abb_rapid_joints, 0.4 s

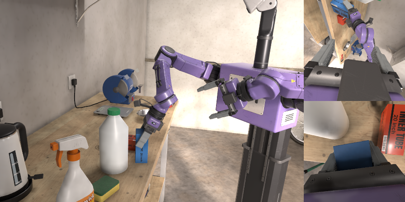R joints 114 24 56 95 58 81 78, 592 -138 88, 41 -23 -88, -50 -87 0, 64. L joints 140 68 52 125 -26 -38 68, 463 91 297, 29 -84 -46, 29 -38 88, 94. Torso joints 789. Camera 1122 706 547, -55 -79 -28, -83 56 4
T_ROB_R: MoveAbsJ [113.5,24.4,55.9,95.2,57.5,81.3,78.4], vmax, fine, tool0;
T_ROB_R: g_MoveTo 63.5;
T_ROB_L: MoveAbsJ [139.7,68.1,52.4,124.8,-26.2,-37.5,68.0], vmax, fine, tool0;
T_ROB_L: g_MoveTo 94.0;
Set_torso [789.4];

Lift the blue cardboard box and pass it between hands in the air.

T_ROB_R: MoveAbsJ [113.6,24.5,55.9,95.3,57.5,81.3,78.5], vmax, fine, tool0;
T_ROB_R: g_MoveTo 93.5;
T_ROB_L: MoveAbsJ [139.8,68.1,52.3,124.8,-26.2,-37.5,68.1], vmax, fine, tool0;
